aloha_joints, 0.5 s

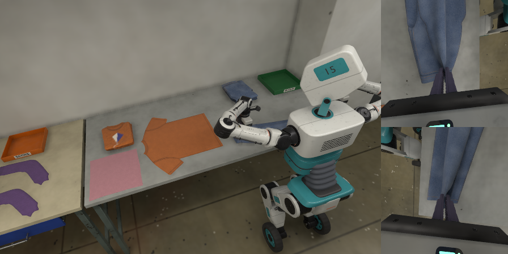R joints 119 86 -102 135 -76 101 -41, 291 -338 854, -1 0 -100, 100 1 -1, 6. L joints -24 114 31 131 111 -80 141, 320 304 848, -1 0 -100, -100 -1 1, 6. Torso joints 212. Base. Camera -655 866 1936, 72 -17 -67, -29 -95 -8
[-0.414, 1.992, 0.541, 2.289, 1.929, -1.398, 2.463, 0.05, 2.085, 1.499, -1.787, 2.348, -1.329, 1.761, -0.709, 0.05, 0.212, 0.000, 0.000, 0.000]

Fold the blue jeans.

[-0.411, 1.963, 0.513, 2.328, 1.890, -1.388, 2.485, 0.04, 2.058, 1.571, -1.795, 2.430, -1.362, 1.748, -0.700, 0.04, 0.212, 0.000, 0.000, 0.000]
